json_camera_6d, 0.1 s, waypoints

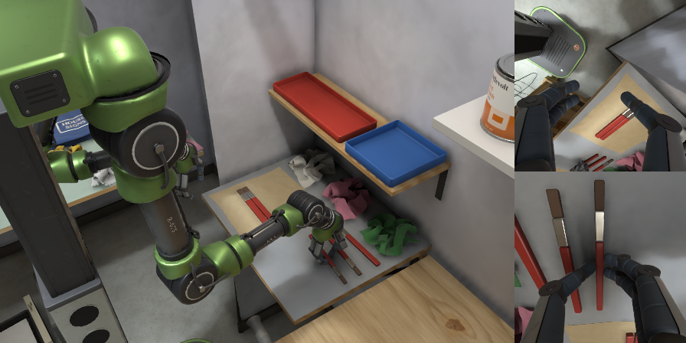R 196 235 1381, 7 76 64, -87 36 -34, 10, tips 0 -15 146, 12 13 147, -12 11 147. L -195 46 1515, 14 73 66, 43 -65 63, 59, tips 0 39 145, 12 -38 147, -12 -38 147. Base. Camera 1997, -7 -76 -64
{"right": {"position": [0.196, 0.235, 1.381], "rotation": [0.490, 0.534, -0.689, -0.869, 0.362, -0.337], "gripper": 0.010, "thumb": [0.000, -0.015, 0.146], "index": [0.012, 0.013, 0.147], "middle": [-0.012, 0.011, 0.147]}, "left": {"position": [-0.195, 0.046, 1.515], "rotation": [-0.892, -0.196, 0.408, 0.430, -0.649, 0.628], "gripper": 0.059, "thumb": [0.000, 0.039, 0.145], "index": [0.012, -0.038, 0.147], "middle": [-0.012, -0.038, 0.147]}, "base": [0.000, 0.000, 0.000]}

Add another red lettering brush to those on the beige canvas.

{"right": {"position": [0.196, 0.235, 1.381], "rotation": [0.489, 0.536, -0.688, -0.869, 0.369, -0.330], "gripper": 0.000, "thumb": [0.000, -0.007, 0.143], "index": [0.012, 0.009, 0.145], "middle": [-0.012, 0.006, 0.145]}, "left": {"position": [-0.195, 0.046, 1.515], "rotation": [-0.892, -0.196, 0.408, 0.430, -0.650, 0.627], "gripper": 0.060, "thumb": [0.000, 0.039, 0.145], "index": [0.012, -0.038, 0.147], "middle": [-0.012, -0.038, 0.147]}, "base": [0.000, 0.000, 0.000]}
